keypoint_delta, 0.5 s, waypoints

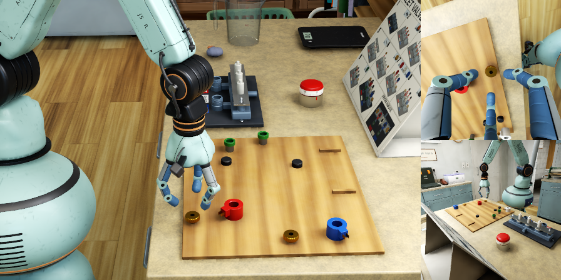R -48 768 1111, 0 100 -1, -73 1 69, 53, tips 0 -34 146, 30 17 147, -30 17 146. Base. Camera 1697, -1 50 87, 100 2 0

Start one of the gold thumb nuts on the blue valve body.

R499507501504499497497499503t500500500i500500500m500500500 B500500500
